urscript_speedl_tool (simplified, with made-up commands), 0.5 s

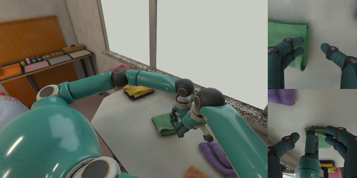R 189 470 367, 0 94 34, -96 10 -28, 50, tips 0 -34 145, 12 33 146, -12 33 146. L 176 541 438, 0 100 -1, 28 -1 -96, 33, tips 0 25 146, 12 -25 147, -12 -25 147. Base. Camera 598, -4 56 83, 100 8 0

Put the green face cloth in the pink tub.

right: speedl(in_tool([0.000, 0.000, 0.000, 0.00, 0.00, 0.00]), a=5)
right: rq_move(154)
right: set_thumb([0.000, 0.000, 0.000])
right: set_index([0.000, 0.000, 0.000])
right: set_middle([0.000, 0.000, 0.000])
left: speedl(in_tool([0.004, -0.042, -0.050, 0.00, 0.00, 0.00]), a=5)
left: rq_move(176)
left: set_thumb([0.000, 0.006, 0.000])
left: set_index([0.000, -0.005, 0.000])
left: set_middle([0.000, -0.004, 0.000])
set_base([0.000, 0.000, 0.000])
